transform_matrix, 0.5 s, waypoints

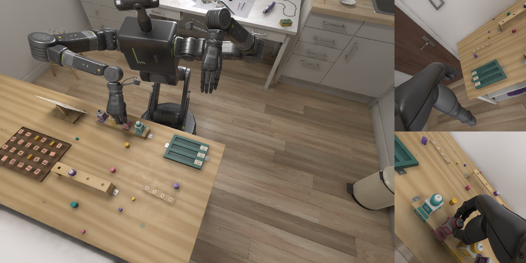R 446 -35 96, 1 0 -100, 99 16 1, 18, tips 15 30 124, 24 63 125, 6 63 125, -10 42 56, -22 42 51. L 349 351 336, 0 0 -100, -100 0 0, 96, tips 15 12 123, 21 -106 124, 4 -106 125, -13 -107 122, -28 -104 102. Base. Camera 973 409 901, -54 -7 -84, -17 98 2
right matrix: -0.158 0.987 0.006 0.446 0.987 0.158 0.000 -0.035 -0.001 0.005 -1.000 0.096; gripper: 0.018; thumb: 0.015 0.030 0.124; index: 0.024 0.063 0.125; middle: 0.006 0.063 0.125; ring: -0.010 0.042 0.056; little: -0.022 0.042 0.051
left matrix: 0.000 -1.000 0.001 0.349 -1.000 0.000 -0.001 0.351 0.001 -0.001 -1.000 0.336; gripper: 0.096; thumb: 0.015 0.012 0.123; index: 0.021 -0.106 0.124; middle: 0.004 -0.106 0.125; ring: -0.013 -0.107 0.122; little: -0.028 -0.104 0.102
base: 0.000 0.000 0.000

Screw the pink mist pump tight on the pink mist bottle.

right matrix: 0.837 0.548 0.003 0.446 0.548 -0.837 -0.002 -0.035 0.001 0.003 -1.000 0.095; gripper: 0.004; thumb: 0.017 0.047 0.119; index: 0.022 0.054 0.123; middle: 0.006 0.055 0.122; ring: -0.010 0.043 0.056; little: -0.021 0.041 0.051
left matrix: 0.000 -1.000 0.001 0.349 -1.000 0.000 -0.003 0.352 0.003 -0.001 -1.000 0.335
